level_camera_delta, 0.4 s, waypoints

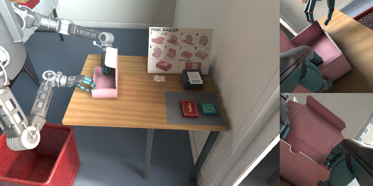R -270 796 855, 65 76 2, 76 -65 4, 38, tips 15 21 125, 21 73 125, 4 75 127, -12 73 122. L -210 838 1057, -1 100 5, -3 -5 100, 6, tips 15 -39 124, 21 -60 124, 4 -60 125, -13 -60 121. Base. Camera 861, 2 70 72, 100 -2 0

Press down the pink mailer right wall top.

R507482490500500504494t500500500m500488500r500500500 L498491498490500500524t500518500i500484500m500486500r500489500 B500500500
